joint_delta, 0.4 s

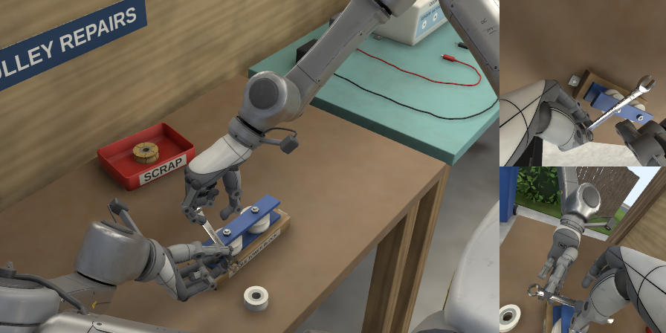R joints 116 50 -130 111 -8 7 125, 558 2 129, -9 12 -99, 48 87 6, 12, tips 16 31 122, 18 71 124, 7 47 80, -11 44 71. L joints 94 57 -121 104 -11 36 -116, 514 27 88, -39 -92 -10, -12 -6 99, 0, tips 17 -41 135, 26 -57 136, 7 -57 136, -11 -46 60. Torso joints 669. Base. Camera 10 575 861, 50 -61 -61, -77 -64 1

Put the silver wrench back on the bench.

R467492503500496469491499t500500500i500500500m500500500r500500500 L500500500501500499500500t497489496i498508497m499504498r500500500 B500500500
